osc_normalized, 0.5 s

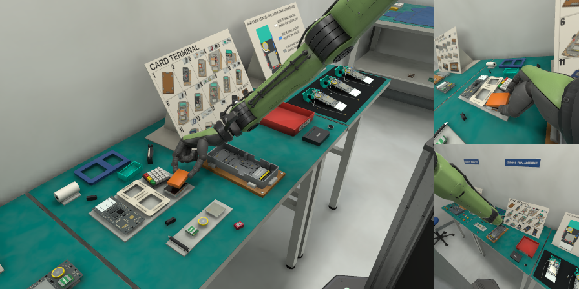R 396 -531 866, 71 29 -64, 38 -92 0, 19, tips 15 24 124, 15 70 125, 6 45 63, -10 43 56. Base. Camera 787 66 1443, -53 -63 -57, -76 65 0

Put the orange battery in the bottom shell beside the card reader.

[-0.015, -0.017, 0.152, 0.030, 0.013, 0.028, 0.93, 0.000, 0.000, 0.000, 0.000, 0.000, 0.000, 0.000, 0.000, 0.000, 0.000, 0.000, 0.000, 0.000, 0.000, 0.000]
